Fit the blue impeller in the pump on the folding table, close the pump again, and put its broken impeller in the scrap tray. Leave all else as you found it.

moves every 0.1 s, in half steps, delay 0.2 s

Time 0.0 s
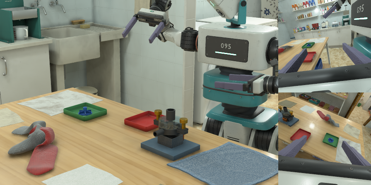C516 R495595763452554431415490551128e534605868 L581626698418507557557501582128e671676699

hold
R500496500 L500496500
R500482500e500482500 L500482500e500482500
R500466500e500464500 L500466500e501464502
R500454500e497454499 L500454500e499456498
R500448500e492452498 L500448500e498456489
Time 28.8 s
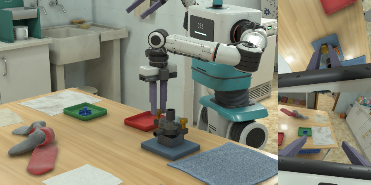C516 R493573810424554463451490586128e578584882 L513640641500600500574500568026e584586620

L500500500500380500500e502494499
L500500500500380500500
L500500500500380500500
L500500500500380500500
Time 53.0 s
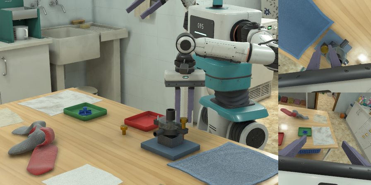C516 R493573810424554463451490586128e578584882 L533640619500600500401500489026e608584616

L500498500500412500500
L500500500500448500500
L500500500500482500500
hold
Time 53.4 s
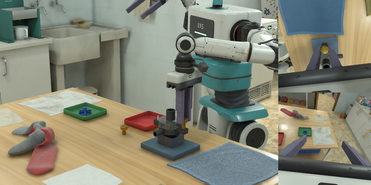C516 R493573810424554463451490586128e578584882 L533640619500600500433500426026e608583616

hold
L500500500500500500510
hold
hold
hold
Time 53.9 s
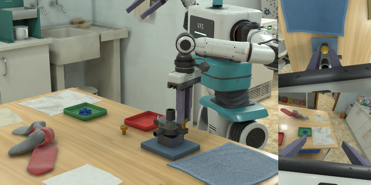C516 R493573810424554463451490586128e578584882 L533640619500600500435500424036e608583616

L500500500500520500500
L500500500500554500500
L500500500500586500500
L500500500500606500500
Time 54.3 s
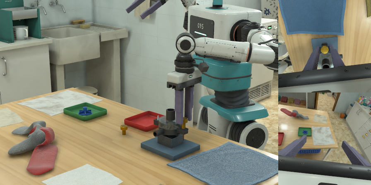C516 R493573810424554463451490586128e578584882 L533640619500600500427500432036e608583616

L500500500500616500500e499492498
L500500500500618500500
L500500500500618500500
L500500500500620500500
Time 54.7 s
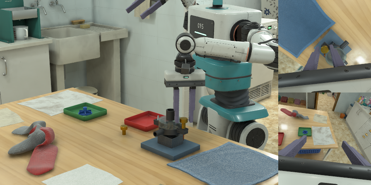C516 R493573810424554463451490586128e578584882 L533640619500600500400500504036e608583616

L500500500500620500500
L500500500500618500500
L500500500500618500500
L500500500500620500500
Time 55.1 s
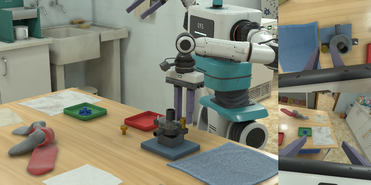C516 R493573810424554463451490586128e578584882 L533640619500600500441500581036e608583616

L500500500502620499500
L500500500502618499500e502496499
L500502500500618500500
L500500500500618500500
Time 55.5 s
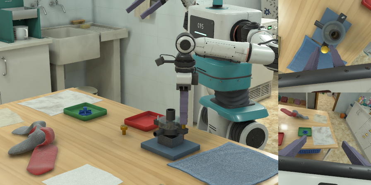C516 R493573810424554463451490586128e578584882 L533640619500600500526500597036e608584616

L500500500500620500500
L500500500500620500500
L500500500500618500500
L500500500502618499500
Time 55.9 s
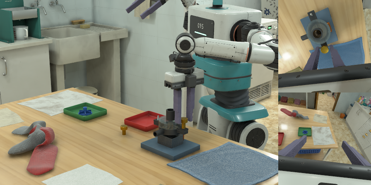C516 R493573810424554463451490586128e578584882 L533640619500600500595500530036e608583616

L500502500502620499500e502496499
L500502500500620500500
L500500500500612500500
L500500500500598500500
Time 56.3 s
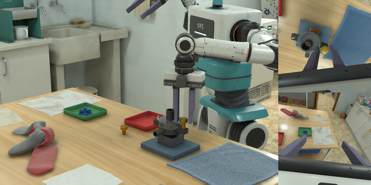C516 R493573810424554463451490586128e578584882 L533640619500600500589500454036e608583616

L500500500500570500484
L500500500500534500500
hold
hold
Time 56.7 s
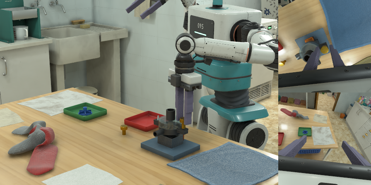C516 R493573810424554463451490586128e578584882 L533640619500600500545500411036e608583616

hold
hold
L500500500500480500492
L500500500500444500500
L500500500500414500500
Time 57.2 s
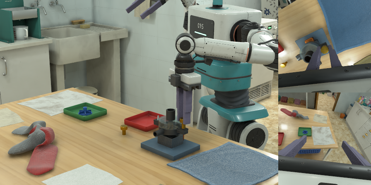C516 R493573810424554463451490586128e578584882 L533640619500600500544500410026e608583616

L500498500500394500500e499492498
L500498500500384500500
L500498500500382500500
L500498500499382498500
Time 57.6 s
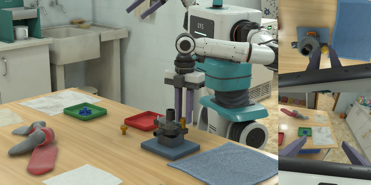C516 R493573810424554463451490586128e578584882 L533640619500600500591500459026e608583616

L500498500499380498500
L500498500499380498500
L500498500500382500500
L500498500500382500500
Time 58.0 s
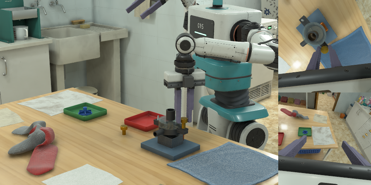C516 R493573810424554463451490586128e578584882 L533640619500600500589500545026e608583616

L500498500499380498500e502496499
L500498500499380498500
L500498500500380500500
L500498500498380501500
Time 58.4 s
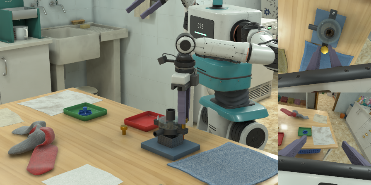C516 R493573810424554463451490586128e578584882 L533640619500600500532500595026e608583616

L500498500498382501500
L500498500499382498500
L500498500499380498500e502496499
L500498500499380498500
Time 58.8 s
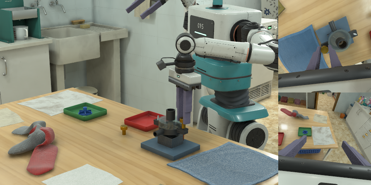C516 R493573810424554463451490586128e578584882 L533640619500600500446500584026e608584616

L500498500499382498500
L500498500497382499500
L500498500499380498500
L500498500500388500500
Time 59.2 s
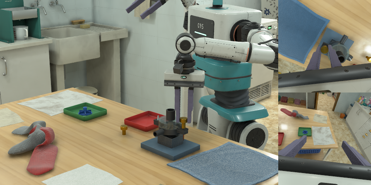C516 R493573810424554463451490586128e578584882 L533640619500600501401500511026e608583616

L500498500500400500500e499492498
L500498500499428498500
L500498500500466500500
L500498500500492500500
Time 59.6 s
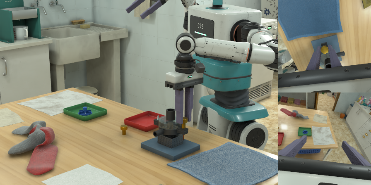C516 R493573810424554463451490586128e578584882 L533640619500600500430500429026e608583616

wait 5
L500496500
hold
hold
L500496500500500500510
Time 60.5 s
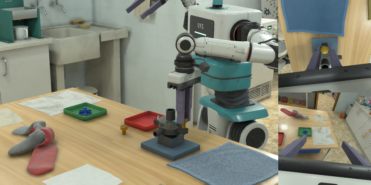C516 R493573810424554463451490586128e578584882 L533640619500600500435500424026e608583616

hold
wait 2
L501502502500520500500
L500502500500554500500
L502502499500586500500
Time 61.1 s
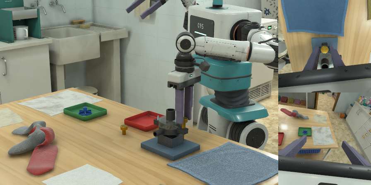C516 R493573810424554463451490586128e578584882 L533640619500600500434500425036e608583616

L500500500500606500500
L500500500500616500500
L500502500500618500500
L500502500500620500500
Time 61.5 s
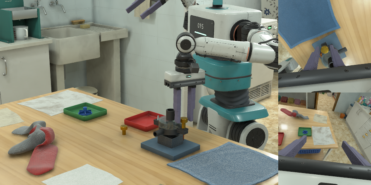C516 R493573810424554463451490586128e578584882 L533640619500600500404500471036e608583616

L500500500500620500500
L500500500500618500500e502496499
L500500500500618500500
L500500500500620500500
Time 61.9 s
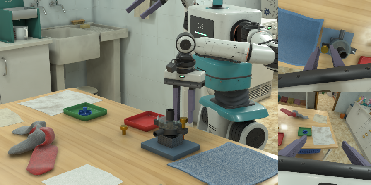C516 R493573810424554463451490586128e578584882 L533640619500600500418500557036e608584616

L501500502500620500500
L500500500500618500500
L500500500500618500500
L500500500500620500500e499492498
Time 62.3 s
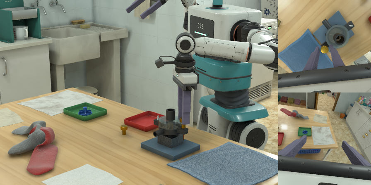C516 R493573810424554463451490586128e578584882 L533640619500600500493500600036e608583616

L500500500502620499500
L500500500502618499500
L500500500500618500500
L500500500500620500500
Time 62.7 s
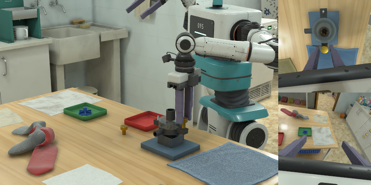C516 R493573810424554463451490586128e578584882 L533640619500600500573500568036e608583616

L500500500500620500500
L500500500500618500500
L500500500500618500500
L500500500502612499500
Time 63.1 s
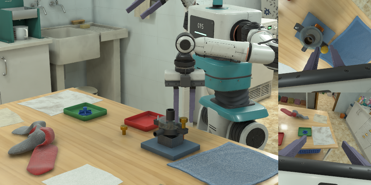C516 R493573810424554463451490586128e578584882 L533640619500600500599500486036e608583616

L500500500502600499500
L500502500500570500484e502494499
L502502499500532500500
L500500500500508500500
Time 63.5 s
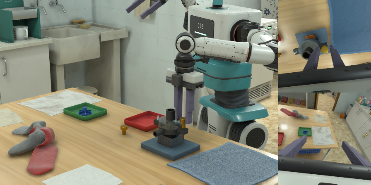C516 R493573810424554463451490586128e578584882 L533640619500600500551500414036e608583616

L500500500
hold
hold
L500500500500480500500
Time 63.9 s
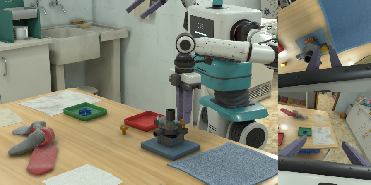C516 R493573810424554463451490586128e578584882 L533640619500600500544500410026e608583616

L500500500500446500492
L500500500500414500500
L500500500500394500500
L500500500500384500500
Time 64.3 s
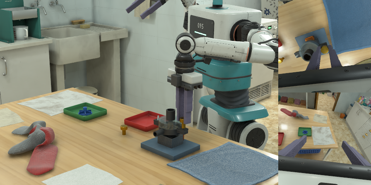C516 R493573810424554463451490586128e578584882 L533640619500600500560500420026e608583616

L500500500499382498500
L502500499499382498500
L502500499499380498500e502496499
L502500499499380498500
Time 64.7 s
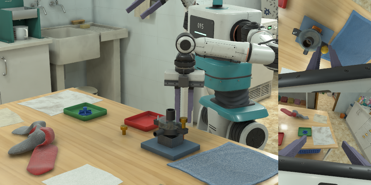C516 R493573810424554463451490586128e578584882 L533640619500600500600500502026e608584616

L502500499499380498500
L502498499499382498500
L502498499499382498500
L502498499499380498500
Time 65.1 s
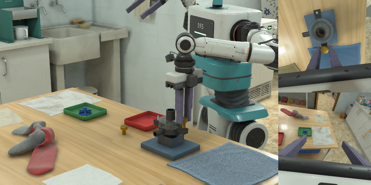C516 R493573810424554463451490586128e578584882 L533640619500600500569500572026e608583616

L502498499500380500500e499492498
L502498499500380500500
L502498499499380498500
L503498501499382498500
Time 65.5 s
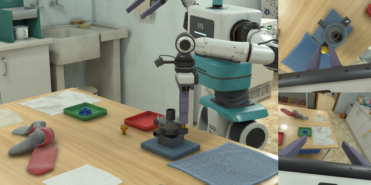C516 R493573810424554463451490586128e578584882 L533640619500600500488500599026e608583616

L503498501500382500500
L503498501499380498500
L501498502499380498500
L501498502499382498500
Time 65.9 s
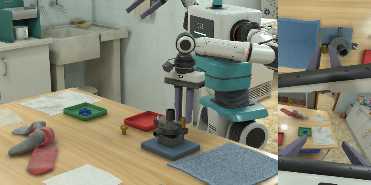C516 R493573810424554463451490586128e578584882 L533640619500600501415499553026e608583616

L501498502499382498500e499494498
L500498500499388498500
L500498500499400498500
L500498500500428500500
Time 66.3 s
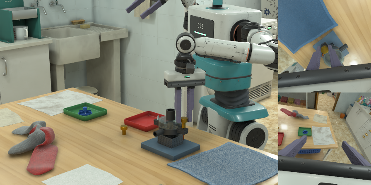C516 R493573810424554463451490586128e578584882 L533640619500600500406500467026e608583616

L500498500500466500500
hold
hold
L500498500500502500510
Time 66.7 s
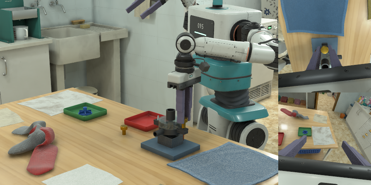C516 R493573810424554463451490586128e578584882 L533640619500600500435500424026e608583616

hold
L500498500500500500500
hold
L500500500500506500500
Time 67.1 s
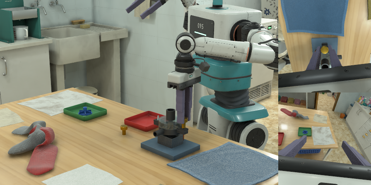C516 R493573810424554463451490586128e578584882 L533640619500600500435500424036e608583616

L500502500500536500500
L501502502500572500500
L501500502500598500500
L500500500500612500500
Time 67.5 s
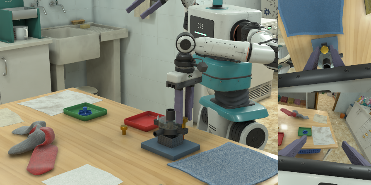C516 R493573810424554463451490586128e578584882 L533640619500600500417500444036e608583616

L499500498500618500500
L500500500500618500500e499492498
L500500500500618500500
L500500500500620500500
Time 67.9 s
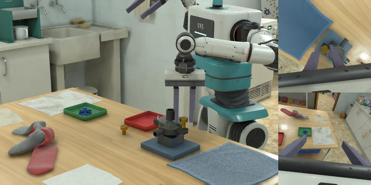C516 R493573810424554463451490586128e578584882 L533640619500600500404500526036e608583616

L500500500500620500500
L500500500500618500500
L500500500500618500500
L500500500500620500500
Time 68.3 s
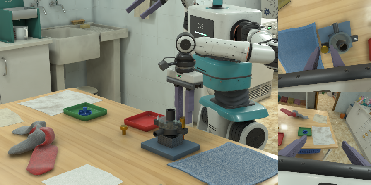C516 R493573810424554463451490586128e578584882 L533640619500600500450500587036e608583616

L500500500500620500500
L500500500502618499500
L500500500502618499500e499494498
L500502500500620500500
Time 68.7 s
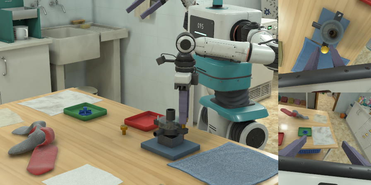C516 R493573810424554463451490586128e578584882 L533640619500600500536500593036e608583616

L500500500500620500500
L500500500500618500500
L500500500500618500500
L500500500500618500500
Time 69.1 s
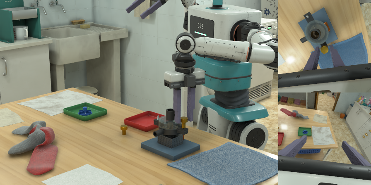C516 R493573810424554463451490586128e578584882 L533640619500600500595500530036e608583616

L500500500500620500500
L500500500500618500500
L500500500502606499500e502496499
L500500500502588499484
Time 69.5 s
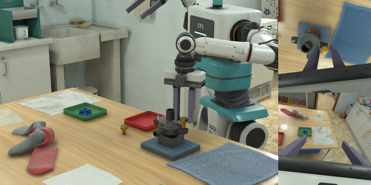C516 R493573810424554463451490586128e578584882 L533640619500600500583500444036e608584616

L500500500500552500500
hold
hold
hold
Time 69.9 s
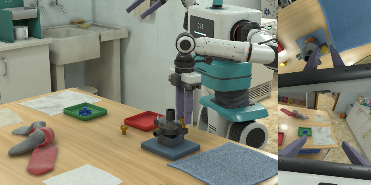C516 R493573810424554463451490586128e578584882 L534640619500600500544500410036e608583616

hold
L500500500500494500500
L500500500500464500492
L500500500500428500500
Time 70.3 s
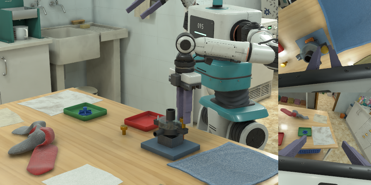C516 R493573810424554463451490586128e578584882 L534640619500600500546500411026e608583616

L500500500500402500500
L500500500499388498500
L500500500499382498500
L502500499500382500500e502494499
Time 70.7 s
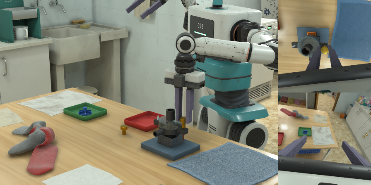C516 R493573810424554463451490586128e578584882 L533640619500600500586500449026e608583616

L502500499499382498500
L502500499499380498500
L502500499500380500500
L502500499500382500500
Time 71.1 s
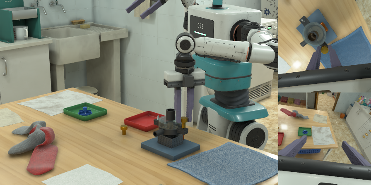C516 R493573810424554463451490586128e578584882 L533640619500600500589500545026e608583616

L502500499499382498500
L502500499499380498500
L502500499499380498500e499494498
L502500499499380498500
